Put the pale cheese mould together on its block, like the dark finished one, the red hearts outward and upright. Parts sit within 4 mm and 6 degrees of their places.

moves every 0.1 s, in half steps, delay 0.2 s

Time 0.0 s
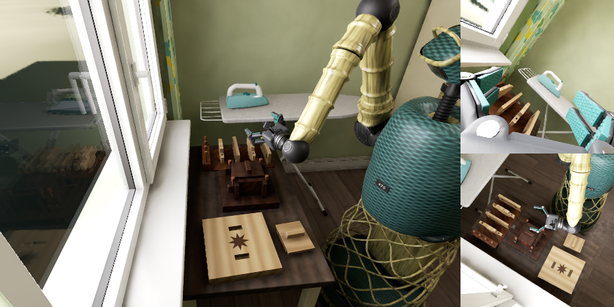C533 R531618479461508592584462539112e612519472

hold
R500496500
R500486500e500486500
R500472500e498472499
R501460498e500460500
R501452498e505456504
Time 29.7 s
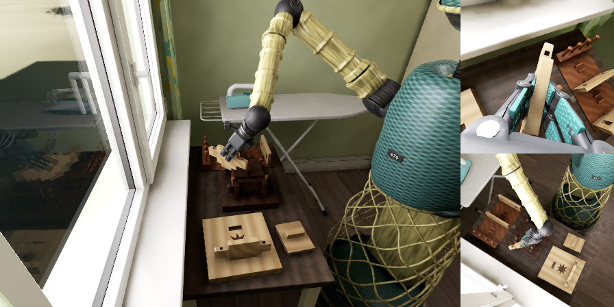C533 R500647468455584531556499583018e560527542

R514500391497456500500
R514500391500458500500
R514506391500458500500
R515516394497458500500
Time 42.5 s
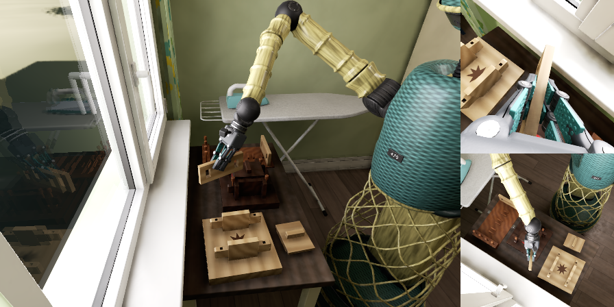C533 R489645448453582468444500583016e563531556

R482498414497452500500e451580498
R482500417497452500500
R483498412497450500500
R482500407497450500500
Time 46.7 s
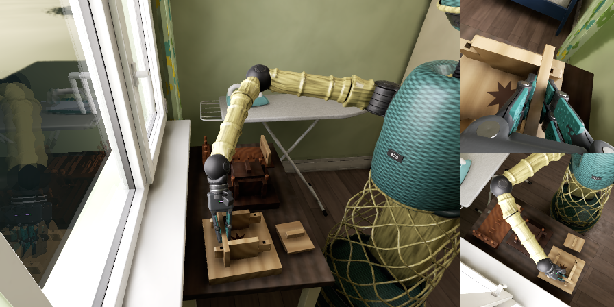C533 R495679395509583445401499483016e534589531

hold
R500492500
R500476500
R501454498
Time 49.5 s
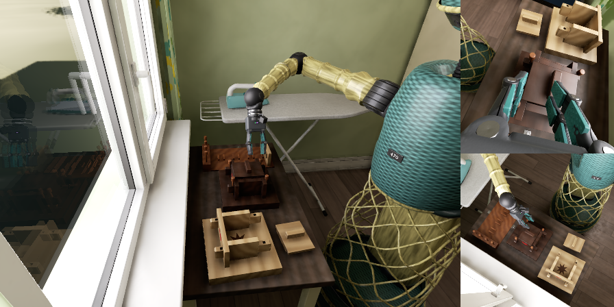C533 R531655492505584446401498489045e600597619

R535504596
R535504596
R535504596
R536512595501502498500
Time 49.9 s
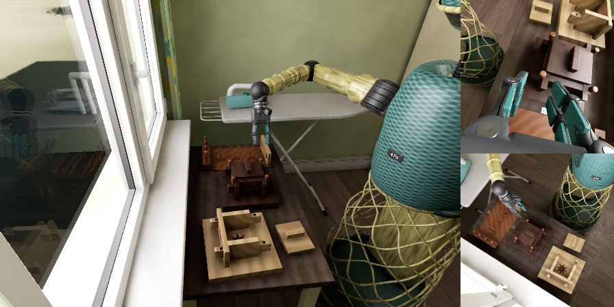C533 R539655513504584446401499490045e622610628

R535524594e593542510
R530542580503500500500
R522560561
R514564541
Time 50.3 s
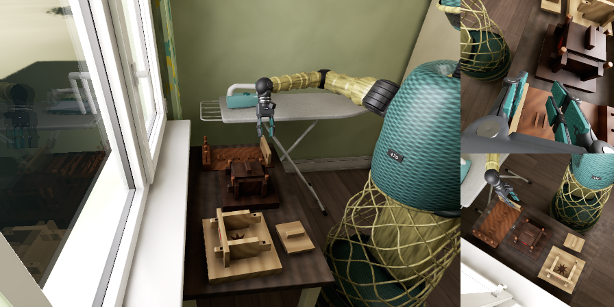C533 R547658534504584446400499491045e644622632

R507554520
R502532507
R500512500
R501502498
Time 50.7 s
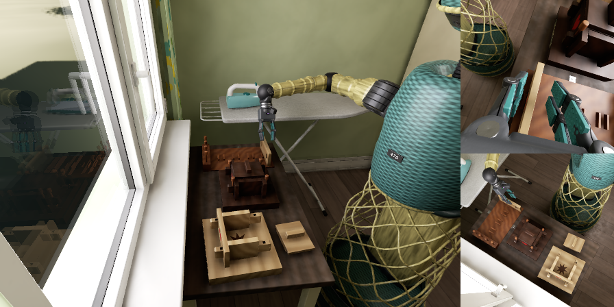C533 R550671544504585447400499491045e653626632

hold
hold
R500516500
R500534500
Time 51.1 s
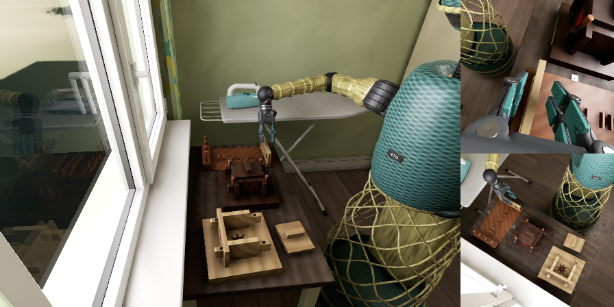C533 R550673544504585447400499491045e654626632

R501548498500500497500
R500552500
R500544500
R501528498
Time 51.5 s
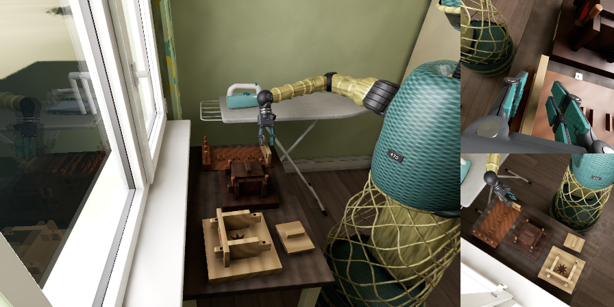C533 R550679544505585447400500491045e653625632

R501512498
hold
hold
R500498500502500501460
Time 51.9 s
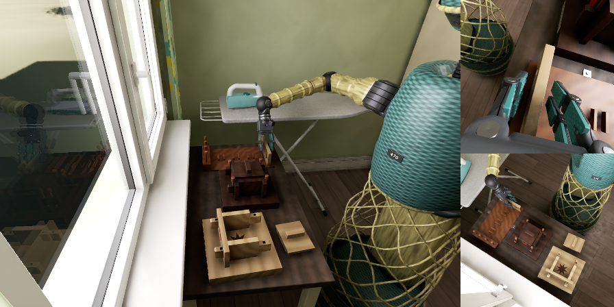C533 R550686544506585447400501491045e652625632

R500500500500500500460
R501500498500500500460
R501498498500500500471
hold
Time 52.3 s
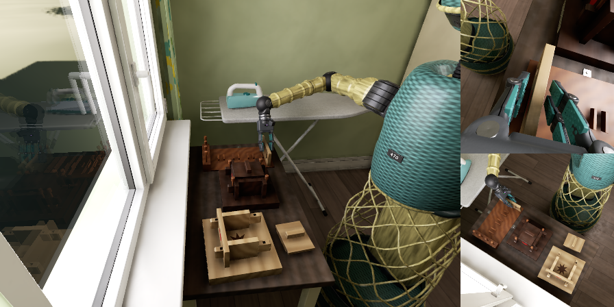C533 R550686544505585447400501491029e652625632

hold
R498496499
R498482499
R501464498
R504442491
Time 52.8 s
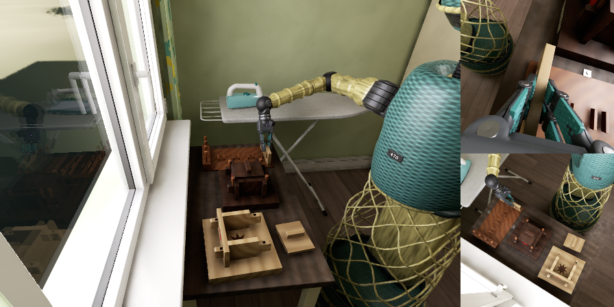C533 R550686544506585447400501491016e652625632

R507424478
R515424454
R521436428
R527452410500498500500
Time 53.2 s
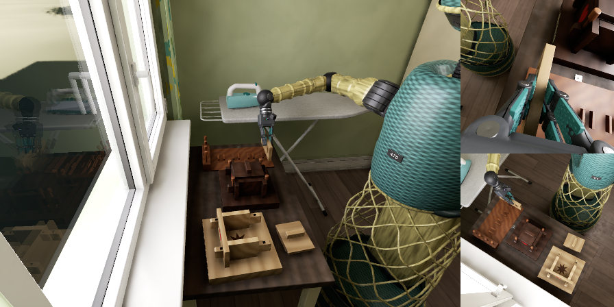C533 R551674542505585447400500491016e653625632

R529468402
R531482398
R530488397498498499500
R527488398
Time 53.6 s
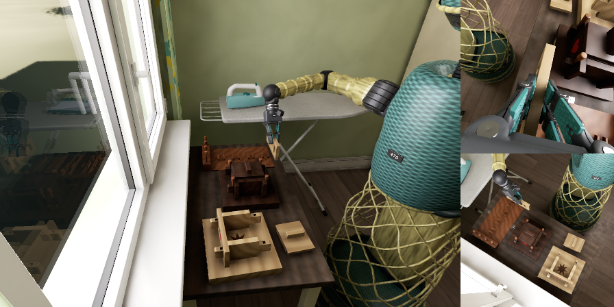C533 R556664524505585448400500490016e644622632

R522488397
R516488395499498502500
R512488394
R506488395
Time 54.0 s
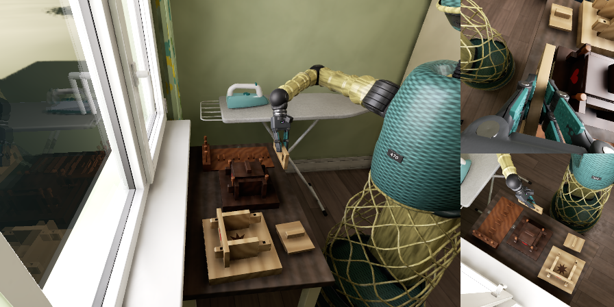C533 R562661501506585448401501489016e627613630

R502488394
R498488393499498502500
R490488393
R484488395e384436411
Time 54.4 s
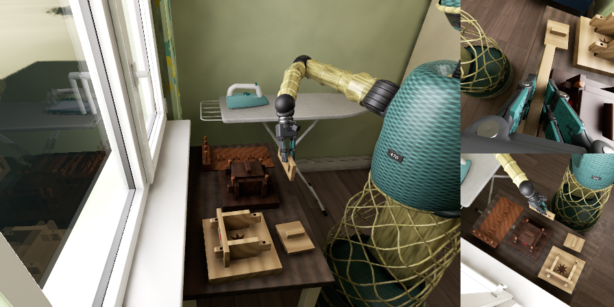C533 R563659478506585448401500488016e601598620

R479488394498498499500
R475488396
R470488397499498502500
R464486398
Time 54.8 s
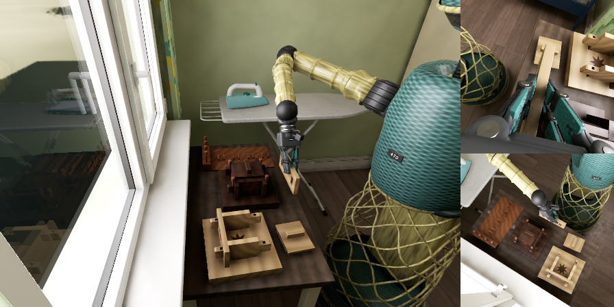C533 R560656455507585448401500487016e575582601

R460486400
R454488401
R453492402499500502500e443486402
R452500404499498502500e448496406
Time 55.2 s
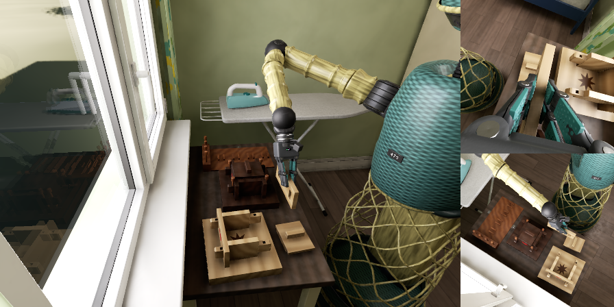C533 R553654432507585448401500485016e557572578

R452514407
R458538419
R467564438
R478582463
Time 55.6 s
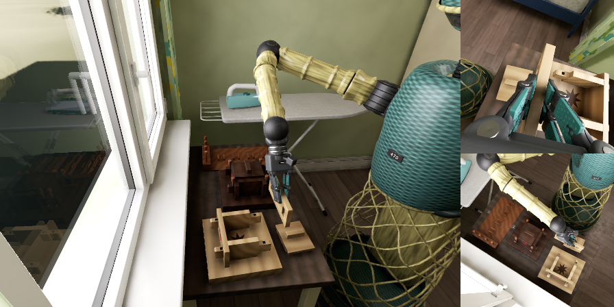C533 R543654412508585448401500484016e545570556

R488588483499500502500
R495572494
R498550499
R497524500
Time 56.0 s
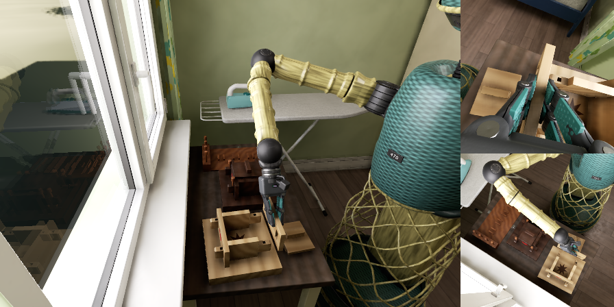C533 R538671402508585448401499484016e539577543

hold
hold
hold
hold
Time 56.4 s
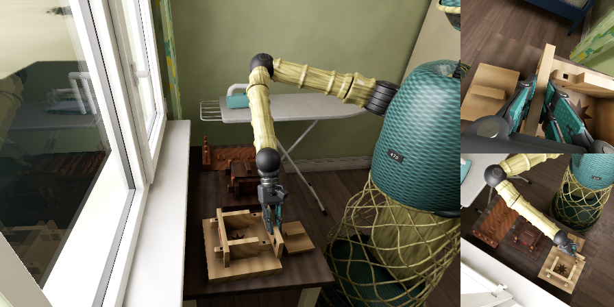C533 R538677402508585448401499484016e538580542

hold
R499500502
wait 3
R495504496
R489510494497498500500
R489510494
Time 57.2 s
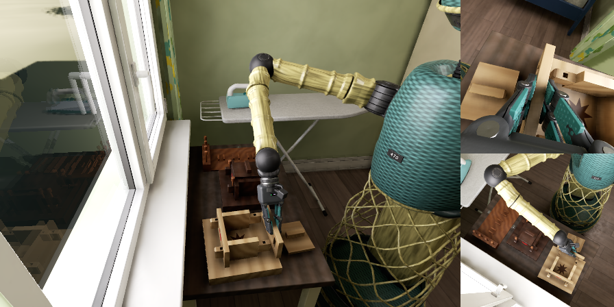C533 R538677402507585448401499484016e538580542

R490504497
R490500497
R488500499
R487500498
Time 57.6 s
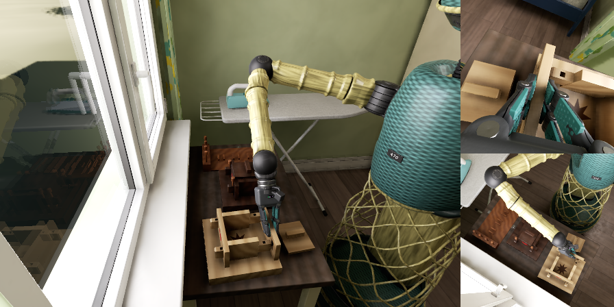C533 R535679401508584447401499483016e537582541

R485500496
R479500494
R474500495
R472500494
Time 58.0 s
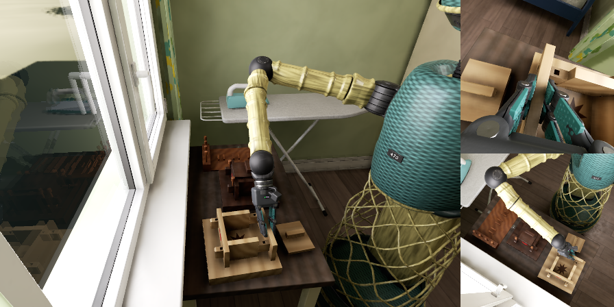C533 R532679401508585447401499483016e537583541

R472500494
R475500494
R481500496
R487500498
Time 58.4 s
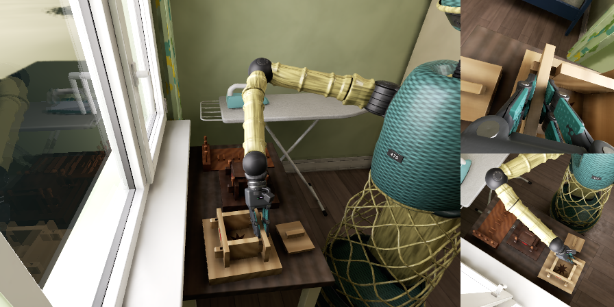C533 R526679400508584447401499483016e536584540

R491500498
hold
hold
hold
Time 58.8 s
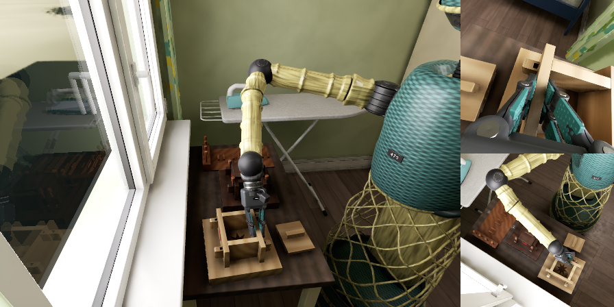C533 R523679399508584447401499483016e536585540

R498502499500500500524
hold
hold
hold
hold
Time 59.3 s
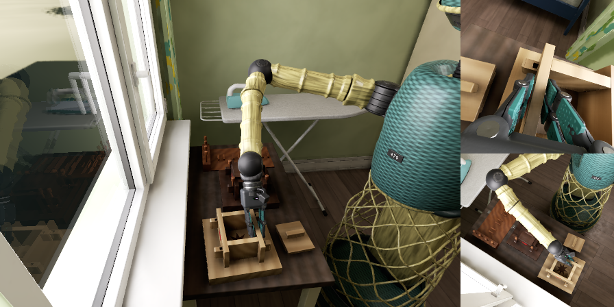C533 R523680399508584447401499484032e536586540

hold
R500490500
R500474500
R502452501
R500432503
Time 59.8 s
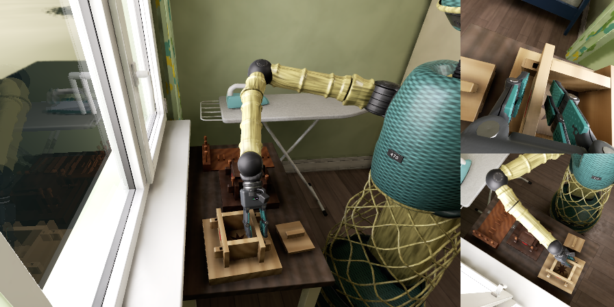C533 R523679399508584447401499484040e536585540

R491426518
R481434546
R468454573504494501500
R460476590509486502500
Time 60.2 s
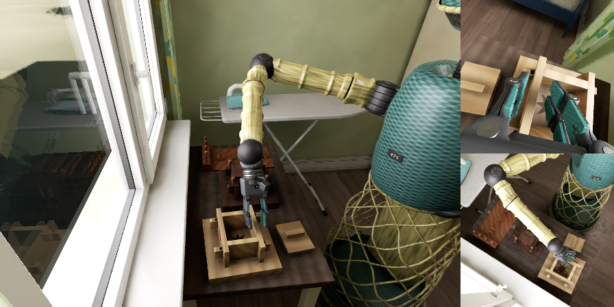C533 R522666401508584447401499484040e538579544

R458490593513476502500
R458498596521466506500
R459502594526460509500
R462504591526456512500
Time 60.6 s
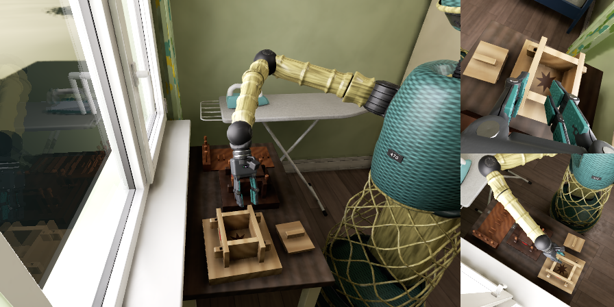C533 R514659420512587453404499474040e544579558

R464504588526454515500
R463504590525452516500
R461502588524452518500
R461504588524454521500
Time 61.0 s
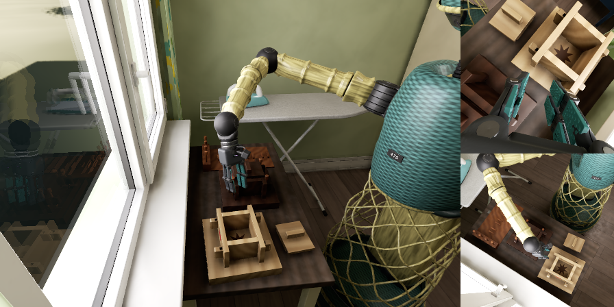C533 R506659440515595474417498444040e546578562

R461504588523454522500
R461502588519454524500
R461502588516454525500
R460500587514454528500
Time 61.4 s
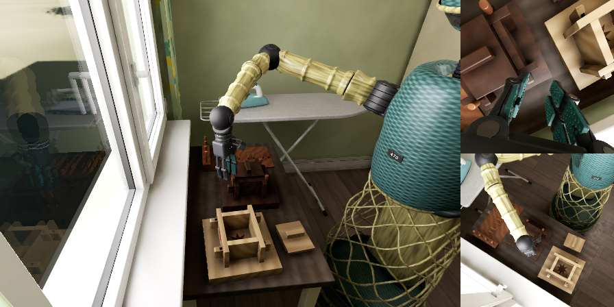C533 R497660460506600494442499419040e549575566

R460502587511454528500e537512560
R460502587508454529500e544520568
R460502587507454530500e552522574
R461500586504454531500e560526577
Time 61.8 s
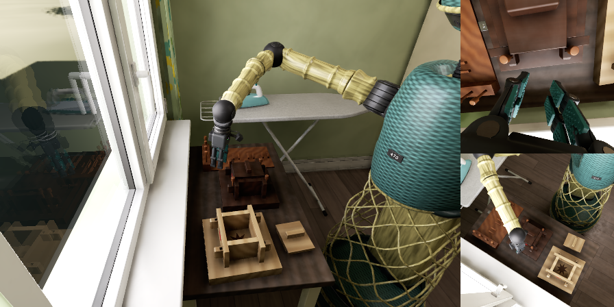C533 R488660480487599503473499404040e556575578

R460500587500454530500e567534580
R457502590498456529500e575544584
R459508592496462525500
R460518590496472519500
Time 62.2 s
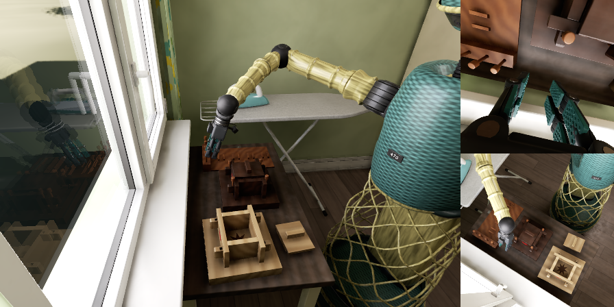C533 R479660499466594497508500400040e569581595

R466524572498482513500
R478528546500492507500
R490524520
R498512509
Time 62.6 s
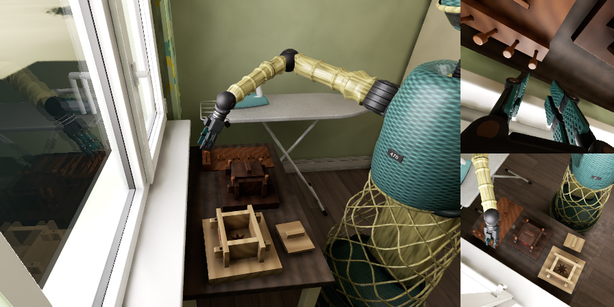C533 R471664518455588486530500405040e582589607

hold
R502496497
hold
R500508497
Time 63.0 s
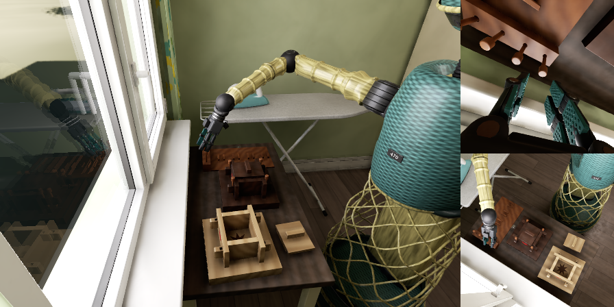C533 R470667521454588486531501405040e583590608

R500524497499498502500
R500532497
R500532497
R501522496
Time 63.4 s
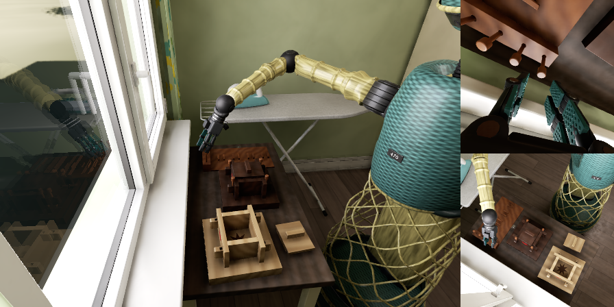C533 R470669521454587485531500405040e583591608

hold
hold
hold
hold
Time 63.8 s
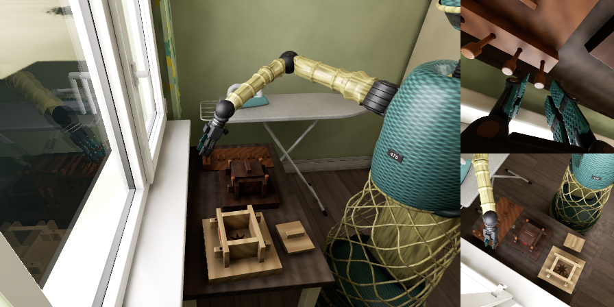C533 R469675520454587485531500405040e581591607

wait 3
R501498498
hold
hold
R501498498500500500460
hold
hold
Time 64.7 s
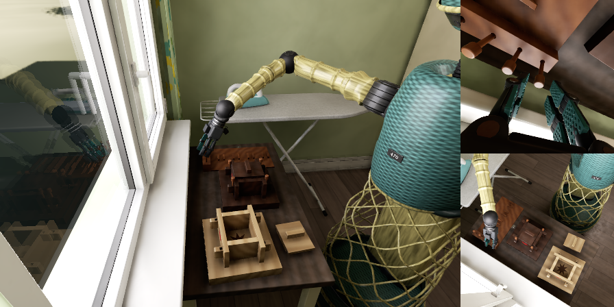C533 R470674520454587485531500405040e581591607

hold
hold
hold
R501490498
R501474498
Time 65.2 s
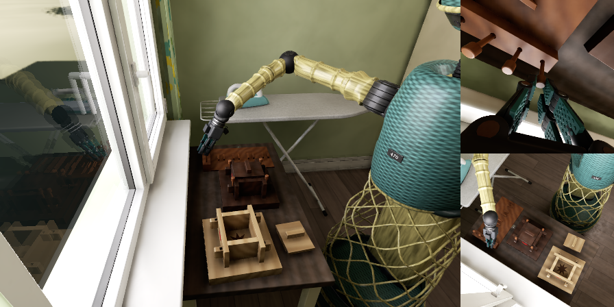C533 R470674520454587485531500405015e582591607

R502454497
R501436496
R501434478
R504448448
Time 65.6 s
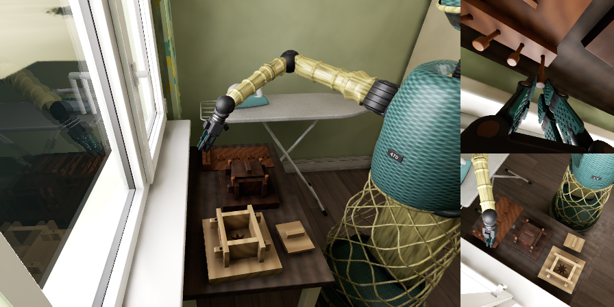C533 R470667520453587485531500405015e583590608

R504462421e461478466
R505472404e451476456
R505480396502498501500e444474445
R506484395500498500500
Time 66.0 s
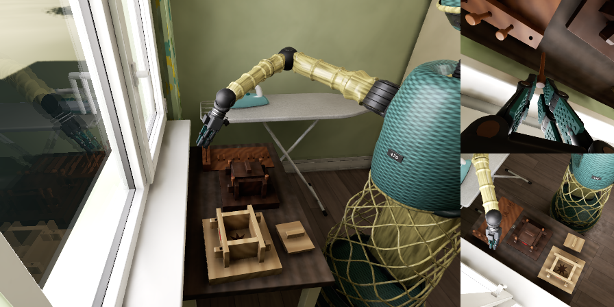C533 R470656507454587485531500405015e579586604

R509486394500498500500
R512486394500498500500
R515486394500498500500
R518486396e454478435
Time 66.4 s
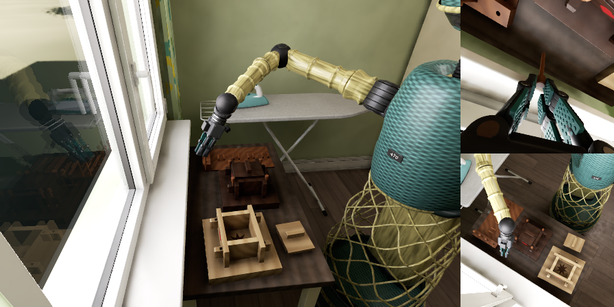C533 R472653484454587485532501405015e566579592

R525486396499496502500e458484439
R530486397e461482436
R534486398498498499500e464478435
R537486400498498499500e466476432
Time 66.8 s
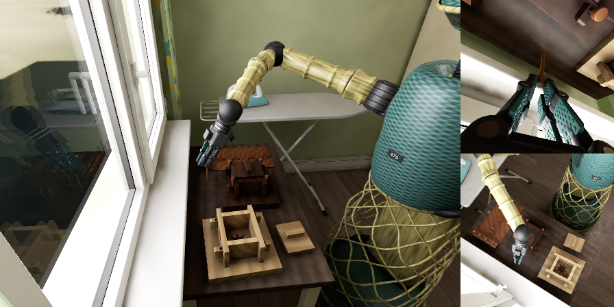C533 R476650461453587484534501406015e556574577

R543486402e469478434
R548486406500498500500e470482433
R551486408500496500500e473482432
R554486411e478480433
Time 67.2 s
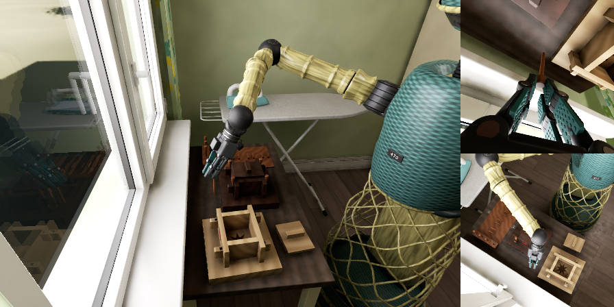C533 R485647439454587483535500406015e548569562

R560486413e479482432
R564486415498498499500
R567486418498496499500
R572488421
